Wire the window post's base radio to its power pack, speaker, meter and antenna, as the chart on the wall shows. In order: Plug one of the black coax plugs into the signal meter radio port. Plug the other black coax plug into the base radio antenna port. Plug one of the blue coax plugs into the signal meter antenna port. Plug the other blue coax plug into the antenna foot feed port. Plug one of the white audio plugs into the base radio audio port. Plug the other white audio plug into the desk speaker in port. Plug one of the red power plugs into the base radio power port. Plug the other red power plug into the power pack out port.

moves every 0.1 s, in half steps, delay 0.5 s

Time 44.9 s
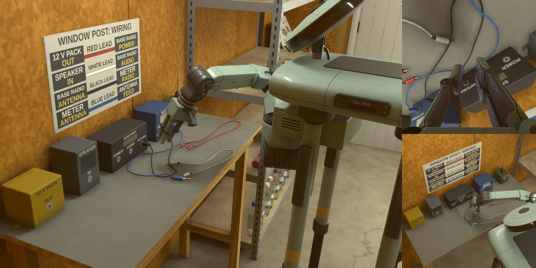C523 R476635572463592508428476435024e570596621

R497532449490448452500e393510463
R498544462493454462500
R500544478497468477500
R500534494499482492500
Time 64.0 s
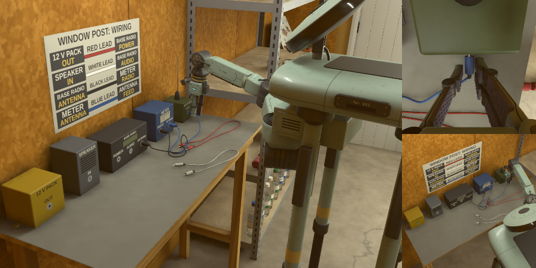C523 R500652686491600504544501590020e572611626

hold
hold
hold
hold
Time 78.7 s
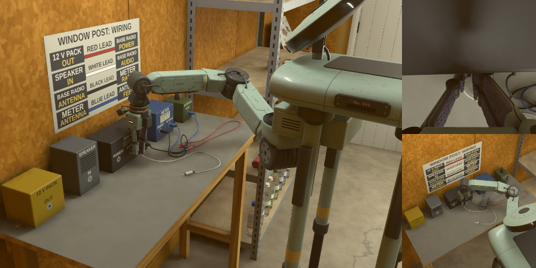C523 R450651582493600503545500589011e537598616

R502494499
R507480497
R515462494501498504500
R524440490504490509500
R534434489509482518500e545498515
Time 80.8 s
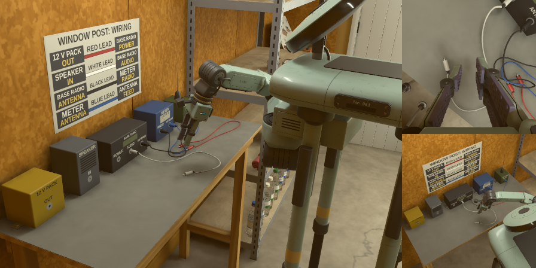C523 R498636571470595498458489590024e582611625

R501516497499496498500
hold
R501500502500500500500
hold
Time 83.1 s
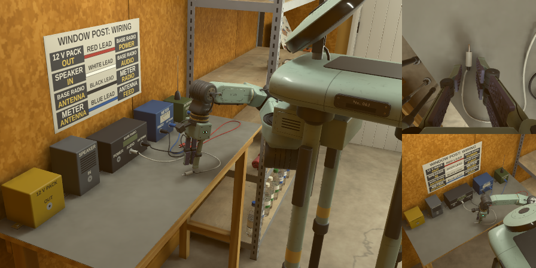C523 R499655563491599494443500582024e569615627

R500502500500500500476
hold
hold
hold
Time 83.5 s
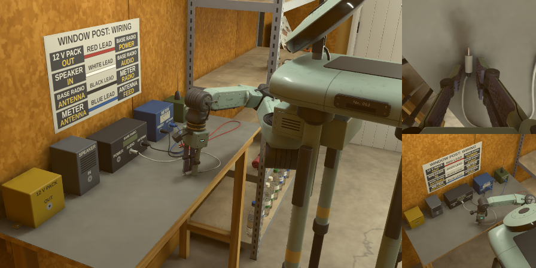C523 R499659563493600496444500583024e568615627

hold
hold
hold
hold
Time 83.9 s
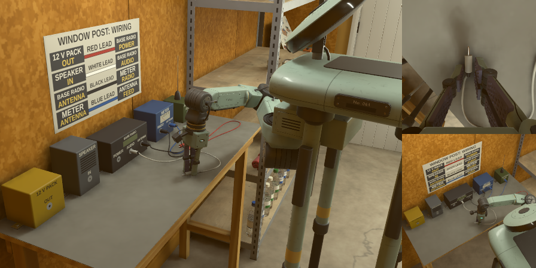C523 R499660563493600496444500583012e568615627

hold
hold
R500484500
R500464500
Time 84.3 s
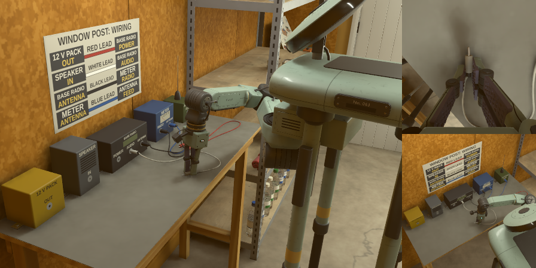C523 R499660563493600496444500583011e568615627

R494434496500510504500
R482412488501520513500
R457418468503530525500
R432440447504534533500
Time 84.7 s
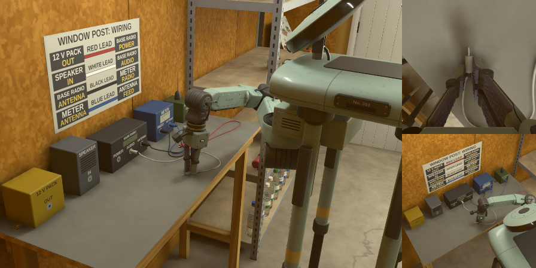C523 R499658563493600496444500583011e568615627

R419464437499536541500
R416478434492536546500
R413488433484534547500e442490489
R413494433477532546500e425520495
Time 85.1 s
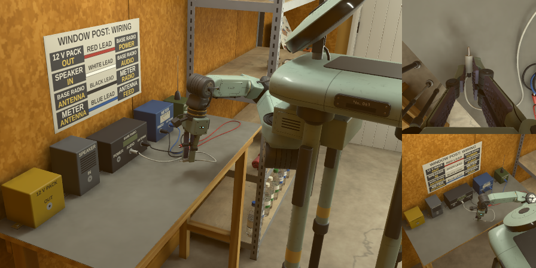C523 R495642560483599498456494589011e566604624

R413500433473528545500e428520492
R413500433471526542500e430504481
R411504432474528517500e390514466
R404512433477530490500e359516442
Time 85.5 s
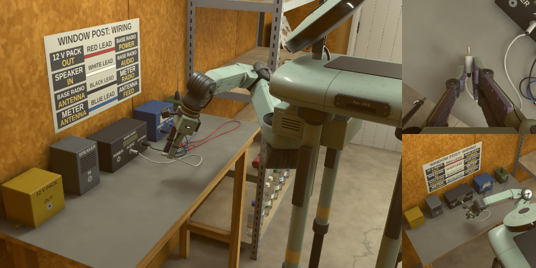C523 R477637546455589503484488598011e554593619

R404526443489534472500e352512419
R411536460499536466500e364514408
R421554486506536467500e394514417
R433566511509532475500
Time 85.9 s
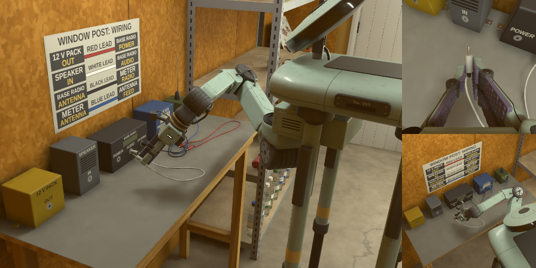C523 R459637532435576499506506600011e535596615

R452552521506522489500
R466530518
R482514509503504501500
R493504505
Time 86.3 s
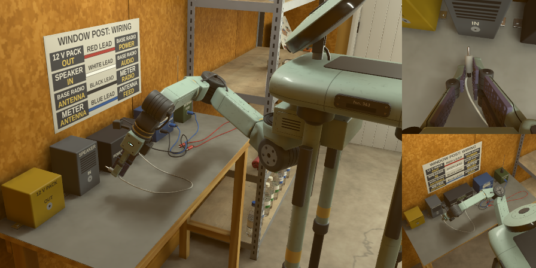C523 R440644523456589510532505595011e508599597

hold
hold
R498500501494500491500
R496498501491502482500
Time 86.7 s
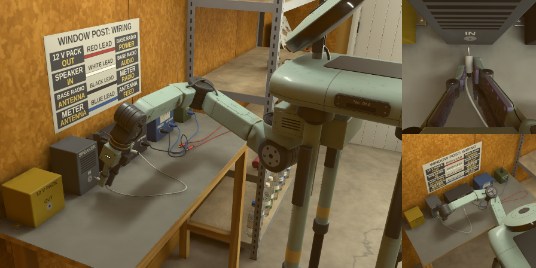C523 R432652526462591518542500591011e503601593

R494498502489502478500
R495498504489502478500
R495498504489502478500
R494498502489502478500
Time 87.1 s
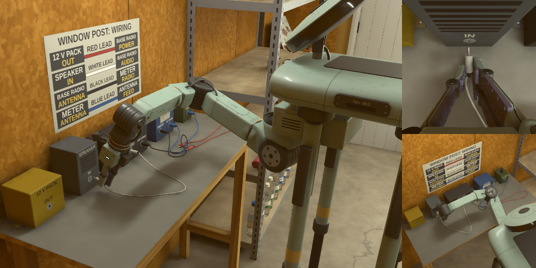C523 R432652527464592517542500591011e503601593

R493498503489502478500
R493500505490502480500
R493500505494502490500
R493500505
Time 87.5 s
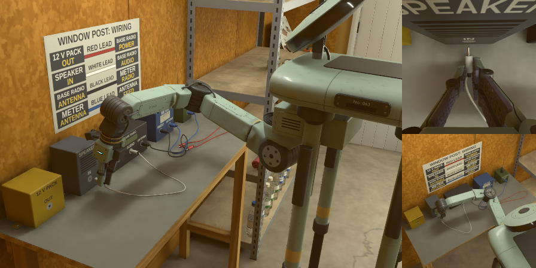C523 R431651527479597510544500590011e500603591

R493500503500500500500
R493500503
R493500503
R491500506
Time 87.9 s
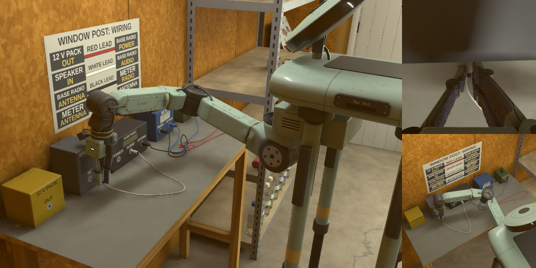C523 R429651528493600503545500589011e498606589

hold
hold
hold
R495500504
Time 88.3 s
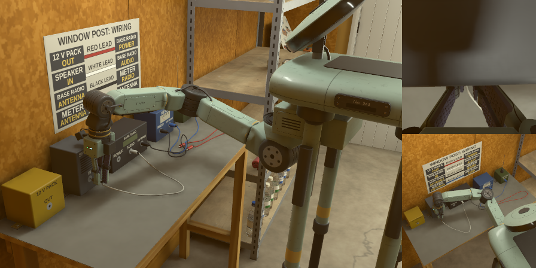C523 R428651529493600503545500589011e497606588

R490500506
R486500508
R486500508
R484500509
R481500512
hold
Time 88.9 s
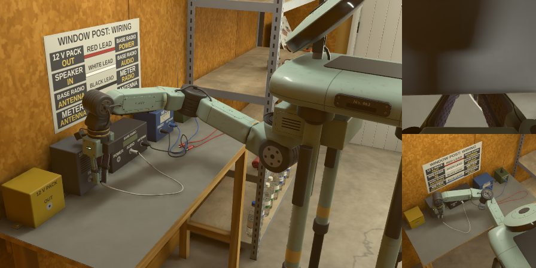C523 R427651529493600503545501589011e497606588

R486500508
hold
hold
R495502504
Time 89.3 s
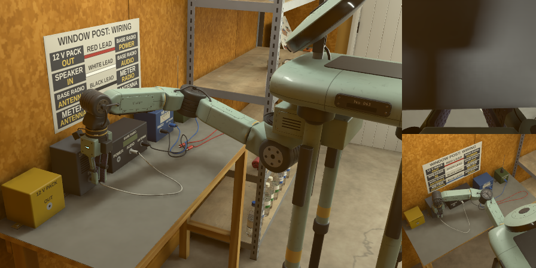C523 R426651530494600503545500589011e496606587

R501502502
R503500501
hold
hold
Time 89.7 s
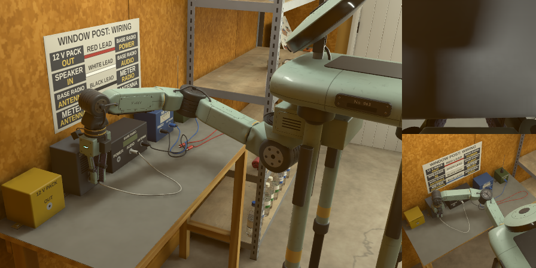C523 R426651530495600503545500589011e496606586

R501500502502502499513
hold
R502500499500500500500
hold
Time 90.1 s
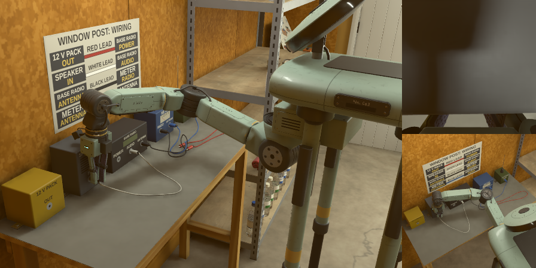C523 R426651530493600503545501589011e497606587

R500500500
hold
R502492499
R506478498
